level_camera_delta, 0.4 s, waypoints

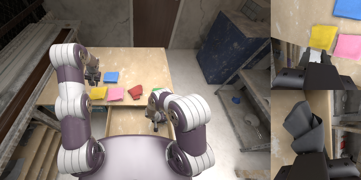R 225 882 307, 58 81 0, 81 -58 1, 16. L -301 660 514, -26 96 6, 96 26 1, 35. Base. Head 0 55. Camera 1649, 0 82 57, 100 0 0

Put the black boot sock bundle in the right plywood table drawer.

R496526500500500498493 B500500500 E499500
